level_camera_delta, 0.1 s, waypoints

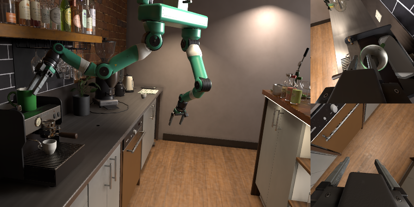R 180 559 1794, -17 90 40, 92 0 39, 80. L -540 222 1081, -27 74 -61, -92 0 40, 28. Base. Camera 1471, 1 22 97, 100 -5 0

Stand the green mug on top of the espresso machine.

R500500500500500500500 L515456528500501500500 B500499500
